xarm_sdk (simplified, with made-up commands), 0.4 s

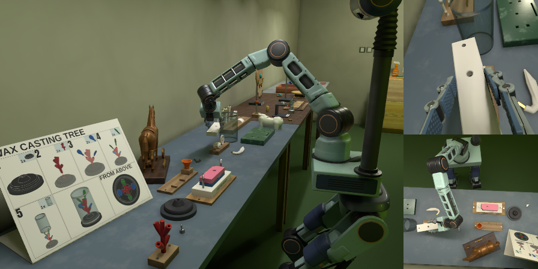R 575 -261 136, 5 -73 -68, -100 -7 1, 52. Base. Camera 159 1335 554, 28 -92 -27, -96 -29 -1
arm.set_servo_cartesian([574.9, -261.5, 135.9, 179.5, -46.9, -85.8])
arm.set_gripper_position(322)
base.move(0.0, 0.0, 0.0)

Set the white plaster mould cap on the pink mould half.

arm.set_servo_cartesian([482.8, -261.4, 145.6, 179.2, -46.5, -94.4])
arm.set_gripper_position(250)
